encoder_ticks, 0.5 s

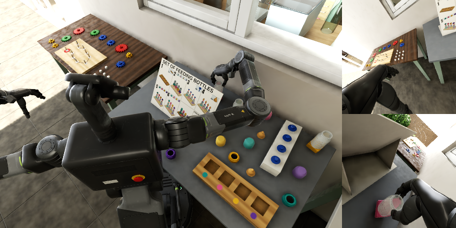R joints 46 77 -37 75 111 -75 -61, 444 -507 132, 0 0 -100, 63 78 0, 33, tips 15 19 124, 24 68 126, 6 66 125, -10 41 58, -22 41 52. L joints 99 103 -70 118 104 -77 -2, 329 432 293, 0 0 -100, -94 34 0, 96, tips 15 12 123, 21 -106 124, 4 -106 125, -13 -107 122, -28 -104 102. Torso joints 277. Base. Camera -338 -216 974, 59 1 -81, -12 -99 -10
2569,2928,1627,2902,3315,1197,1349,33,15,19,124,24,68,126,6,66,125,-10,41,58,-22,41,52,3176,3223,1256,3395,3227,1177,2023,96,15,12,123,21,-106,124,4,-106,125,-13,-107,122,-28,-104,102,277,0,0,2048

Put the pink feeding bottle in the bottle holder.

2815,2866,1677,2844,3223,928,1430,18,17,38,120,22,57,123,6,58,122,-11,42,56,-22,42,51,3176,3223,1256,3395,3227,1177,2023,96,15,12,123,21,-106,124,4,-106,125,-13,-107,122,-28,-104,102,277,0,0,2048
